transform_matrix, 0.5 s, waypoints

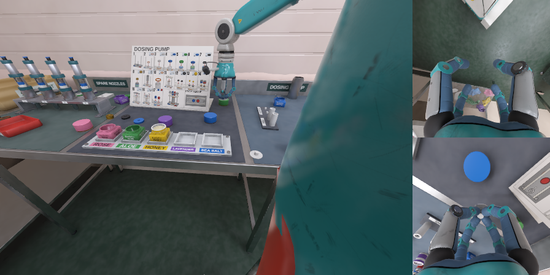R 404 -582 93, 0 -1 -100, 41 -91 1, 8, tips 0 -12 120, 10 0 120, 0 10 120, -11 0 120. L 333 217 136, 1 0 -100, -100 1 -1, 59, tips 0 36 123, 36 0 123, 0 -36 123, -36 0 123. Base. Head -54 34. Camera 128 -72 277, 48 -67 -57, -81 -58 0
right matrix: 0.910 0.414 0.003 0.404 0.414 -0.910 -0.005 -0.582 0.000 0.006 -1.000 0.093; gripper: 0.008; thumb: 0.000 -0.012 0.120; index: 0.010 0.000 0.120; middle: 0.000 0.010 0.120; ring: -0.011 0.000 0.120
left matrix: -0.005 -1.000 0.009 0.333 -1.000 0.005 0.003 0.217 -0.003 -0.009 -1.000 0.136; gripper: 0.059; thumb: 0.000 0.036 0.123; index: 0.036 0.000 0.123; middle: 0.000 -0.036 0.123; ring: -0.036 0.000 0.123
base: 0.000 0.000 0.000
head: -0.950 0.602

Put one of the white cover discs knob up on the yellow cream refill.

right matrix: 0.911 0.412 0.002 0.452 0.412 -0.911 -0.001 -0.388 0.001 0.001 -1.000 0.120; gripper: 0.000; thumb: 0.000 -0.009 0.119; index: 0.003 0.001 0.117; middle: 0.000 0.003 0.116; ring: -0.004 0.000 0.116
left matrix: -0.006 -1.000 0.010 0.334 -1.000 0.006 0.002 0.217 -0.002 -0.010 -1.000 0.136; gripper: 0.060; thumb: 0.000 0.037 0.123; middle: 0.000 -0.037 0.123
base: 0.000 0.000 -0.001
